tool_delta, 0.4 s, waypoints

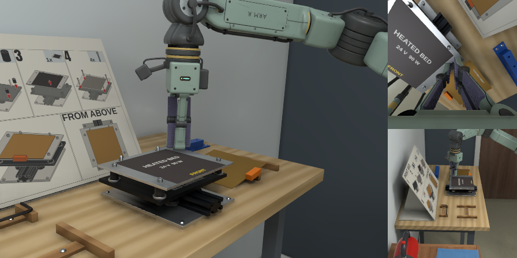R -20 176 705, 0 100 0, -17 0 99, 7. Base. Camera 259, 1 21 98, 100 -5 0

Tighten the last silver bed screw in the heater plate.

R500499500499500564493 B500500500
